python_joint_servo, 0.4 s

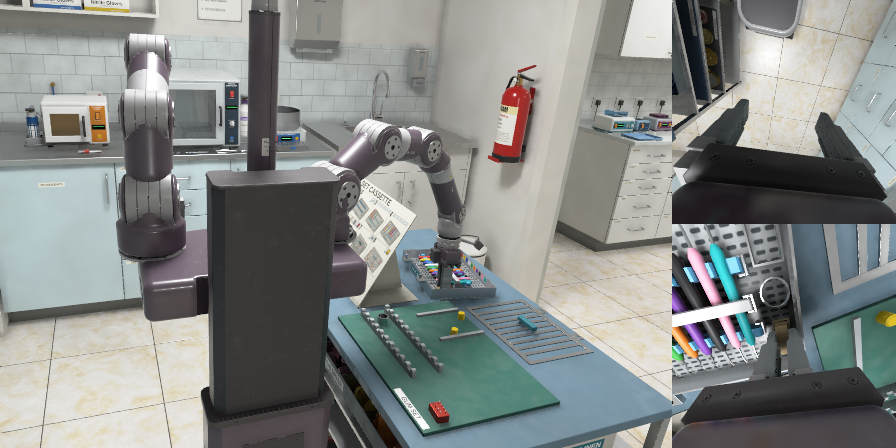R joints 69 56 31 59 -8 37 -142, 208 -623 32, -10 2 -100, -98 18 10, 15. L joints -7 15 28 110 0 27 7, 386 148 199, 0 0 -100, 0 100 0, 94. Torso joints 829. Base. Camera -1034 251 776, 86 -36 -36, -36 -93 7
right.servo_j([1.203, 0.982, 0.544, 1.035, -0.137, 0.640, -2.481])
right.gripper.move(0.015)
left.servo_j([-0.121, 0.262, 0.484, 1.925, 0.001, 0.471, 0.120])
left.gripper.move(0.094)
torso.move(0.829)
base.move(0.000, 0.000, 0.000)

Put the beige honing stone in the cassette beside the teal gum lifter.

right.servo_j([1.248, 0.953, 0.575, 1.072, -0.003, 0.552, -2.636])
right.gripper.move(0.000)
